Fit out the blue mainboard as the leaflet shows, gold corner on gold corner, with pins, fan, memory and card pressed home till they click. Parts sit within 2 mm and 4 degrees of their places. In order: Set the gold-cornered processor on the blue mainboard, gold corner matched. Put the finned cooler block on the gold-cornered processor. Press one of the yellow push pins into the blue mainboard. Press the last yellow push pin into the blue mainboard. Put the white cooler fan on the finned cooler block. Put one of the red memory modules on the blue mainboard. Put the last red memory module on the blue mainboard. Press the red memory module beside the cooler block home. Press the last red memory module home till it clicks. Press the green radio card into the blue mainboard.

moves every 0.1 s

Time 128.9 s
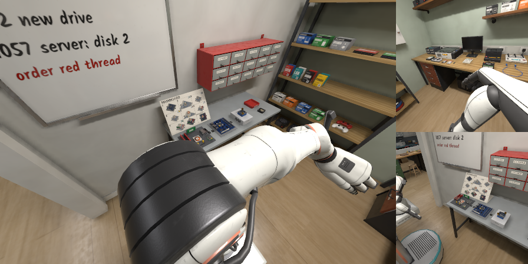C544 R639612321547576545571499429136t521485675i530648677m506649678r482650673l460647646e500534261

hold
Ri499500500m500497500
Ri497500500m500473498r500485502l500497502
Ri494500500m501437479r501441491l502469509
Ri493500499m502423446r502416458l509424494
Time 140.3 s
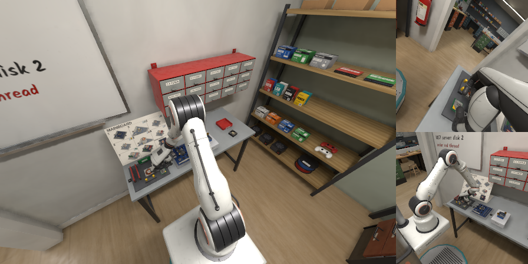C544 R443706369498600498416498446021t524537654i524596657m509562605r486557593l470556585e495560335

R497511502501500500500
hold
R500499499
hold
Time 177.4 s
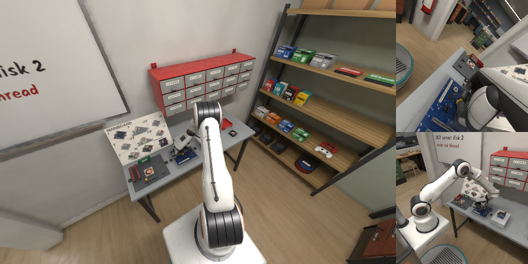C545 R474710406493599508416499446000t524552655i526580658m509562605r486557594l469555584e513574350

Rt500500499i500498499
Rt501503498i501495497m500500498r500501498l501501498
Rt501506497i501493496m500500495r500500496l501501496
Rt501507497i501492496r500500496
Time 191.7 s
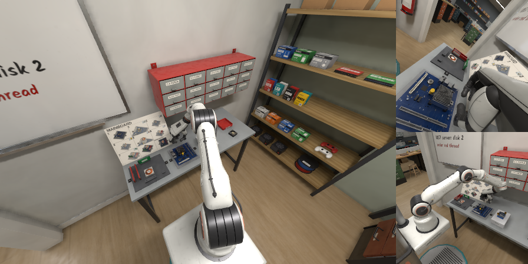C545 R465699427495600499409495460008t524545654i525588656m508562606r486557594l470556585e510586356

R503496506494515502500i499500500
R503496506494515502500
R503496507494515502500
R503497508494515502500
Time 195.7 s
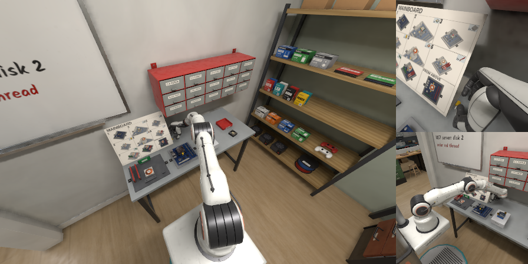C545 R448713452468590471428498570013t524542654i525591657m509562606r486557594l470556585e509609361

R497511496501498499500
R500506498
R500501499
hold
hold
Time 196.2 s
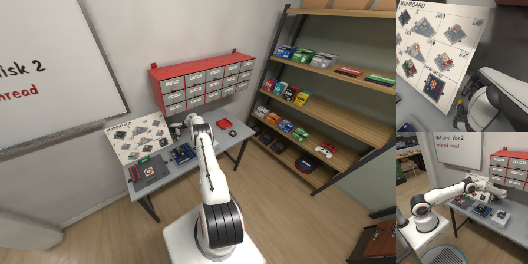C545 R447716452470591471427498568013t524542654i525591657m509562606r486557594l470556585e508611361

R500500499
R501501499
R501503499
R500504499
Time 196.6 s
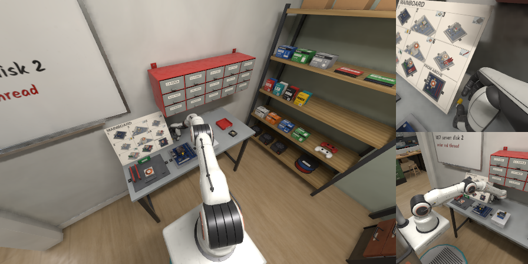C545 R447717452470591471427498568013t524542654i525591657m509562606r486557594l470556585e508612361

R500504499
R500503499
R501503499
R500503499
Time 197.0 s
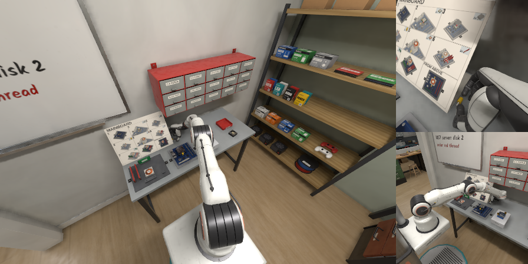C545 R447719452470591471427498568013t524542654i525591657m509562606r486557594l470556585e508614362

R500503499
R500503499
R501503499
hold
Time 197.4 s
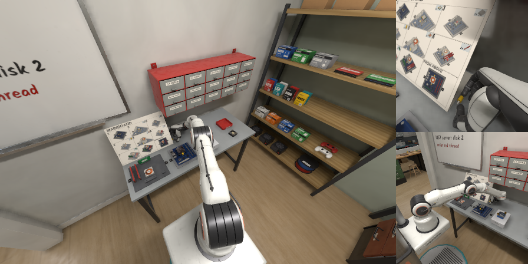C545 R447721452470591471427498568013t524542654i525591657m509562606r486557594l470556585e508616362

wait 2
Rt500505501i500495500
hold
Rt500505500i500495500
Ri501494500
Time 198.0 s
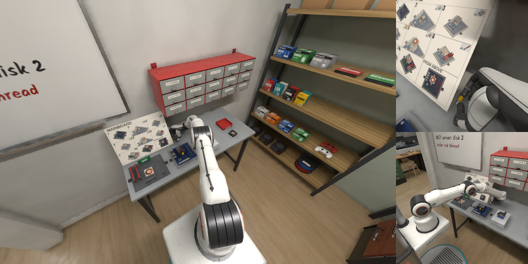C545 R447721452470591471427498569007t525546655i525588657m509561605r486557594l470556585e508616362

Rt500502500
Rt500502500i501494499
Rt500503500i501494499
Rt500503500
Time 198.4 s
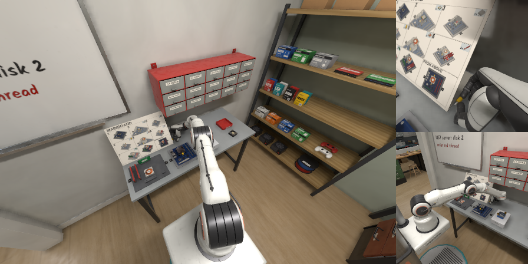C545 R447721452470591471427498569002t525548655i526582657m509561605r486557594l470556585e508616362

Rt500499500i500499500
Rt500502498i500498498m500500498r500501498l500500499
Ri500497498m500500495r500500496l501500496
Rt500504499i500496499r500500496
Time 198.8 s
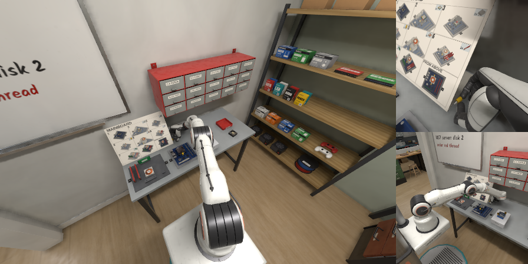C545 R447721452470591471427498568002t525548654i526581657m509562603r486557592l470556583e508616362

R500499499t500503499i500497499m500500495r500500496l501501496
Rm500500496r500501496l500501497
hold
R502499499m500501498r500501497l500501498
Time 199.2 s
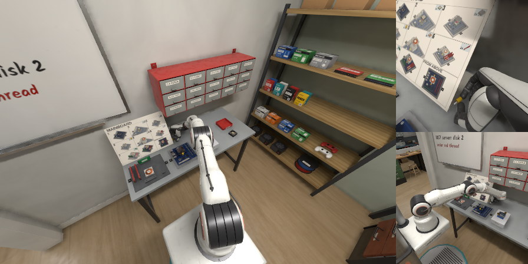C545 R447721452470591471427498569001t524548655i526581657m509562598r486557587l470557579e508616362

R505499500
R508499501
R508498501
R508498500
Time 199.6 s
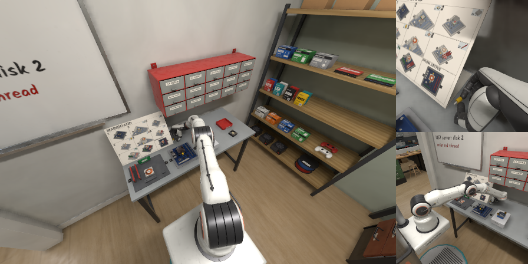C545 R450721452470591471427498569002t524548655i526581657m509562597r486558586l470557577e510616362

R508498500
R507499500
hold
hold
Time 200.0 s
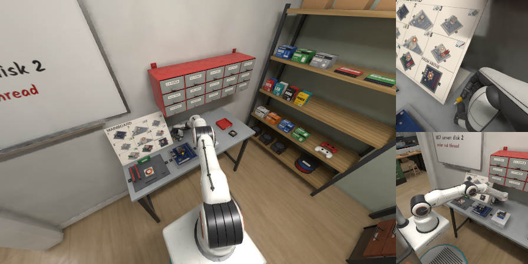C545 R452721453469591471427498569002t524548655i526581657m509562597r486558586l470557577e511616362

hold
R501498499500504500500
R502498498500509500500
R503498497500512500500
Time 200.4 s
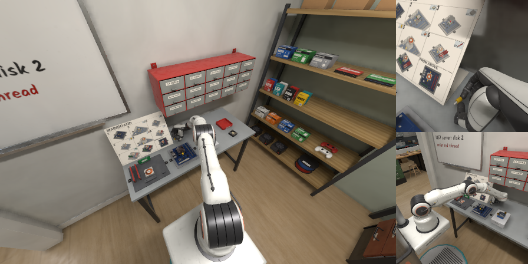C545 R453721453467590473432498573002t524548655i526581657m509563597r486558586l470557577e511611362

R503499497500513500500
R503499497501514500500
R503499496501514500500
R503499496500513500500r500501500
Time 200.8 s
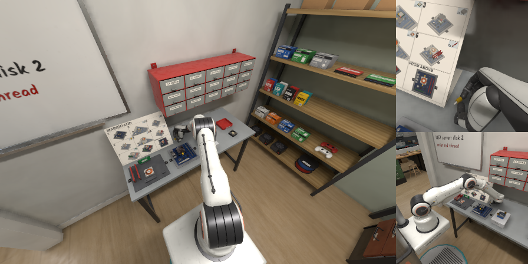C545 R454721452462590481448497586002t524548655i526581657m509563597r486558586l470557577e510600360

R502499497500514499500i501497498m500500499r500501499
R502499497500514499500l500500499
R502499496500513500500m500500498r499501498
R503499496501513500500
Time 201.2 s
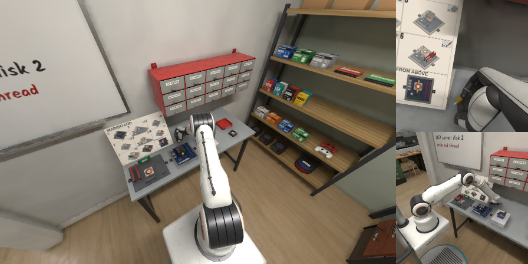C545 R454721452459590488465497594002t524548655i526581657m509563596r486559585l469558577e508592358

R503499496501513499500
R502499496500514499500
R502499497500514500500
R502499496500513500500
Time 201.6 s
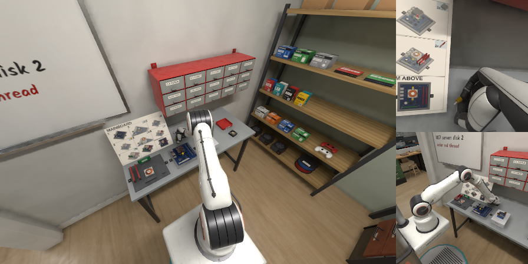C545 R455720452457590497485496599002t524548655i526581657m509563595r486559584l469558576e505586355

R502500496500513500500
R501499496500513500500
R501499497500513500500
R501499497500512500500
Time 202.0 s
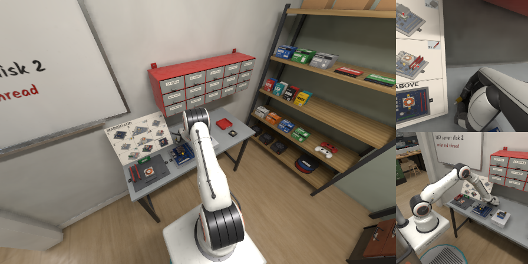C545 R456720451457590506505496600002t524548655i526581657m509563595r485559584l469558576e502583353

R501499497500512500500
R501498498501511500500
R501499499501509499500
R501500499500507499500
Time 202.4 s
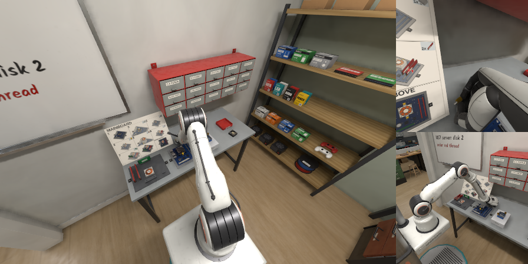C545 R457720450458590513522496597002t524548655i526581657m509563595r485559584l469558576e498582351

hold
Rt501503499i500497499
Rm500500501l501500500
Rr500500501l501500501
